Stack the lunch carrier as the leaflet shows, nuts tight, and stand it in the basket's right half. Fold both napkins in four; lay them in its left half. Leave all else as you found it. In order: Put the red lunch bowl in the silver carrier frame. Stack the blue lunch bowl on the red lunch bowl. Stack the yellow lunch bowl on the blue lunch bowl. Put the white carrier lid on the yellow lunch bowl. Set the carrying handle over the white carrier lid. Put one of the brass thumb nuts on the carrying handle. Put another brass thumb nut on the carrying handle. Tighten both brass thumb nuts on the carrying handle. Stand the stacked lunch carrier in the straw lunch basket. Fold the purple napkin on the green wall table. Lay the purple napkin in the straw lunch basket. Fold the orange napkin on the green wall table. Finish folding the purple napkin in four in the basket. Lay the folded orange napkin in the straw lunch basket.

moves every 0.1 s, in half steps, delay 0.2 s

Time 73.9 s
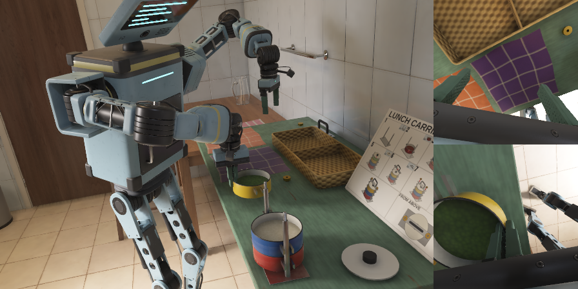C521 R499635509499600500402499480003e454558449 L543602593500600501451500413110e513516658

R550444423500502498500e484474485
R550446425e487476490
R550446425e491478495
R550446425500500498500e496480497
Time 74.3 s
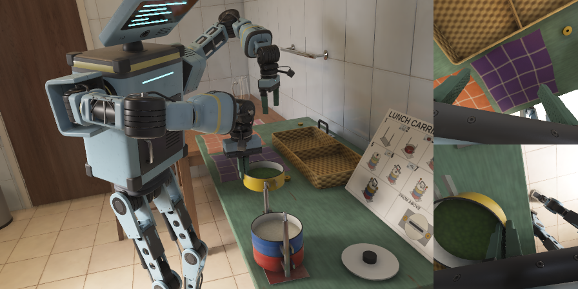C521 R510624492499600500402499481003e450552446 L543602593500600501451500413110e513517658

R550444425e502480502
R548446422500502498500e507482507
R548444424e510482514
R539450417e508484513
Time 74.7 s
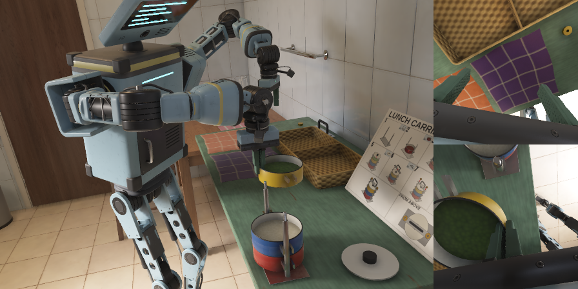C521 R521612475499600500402499481003e451548446 L543602593499600501451500413110e513517658

R528456411e505488509
R511466405e496492497
R495476400500502498500e488494488
R480484404e477496478
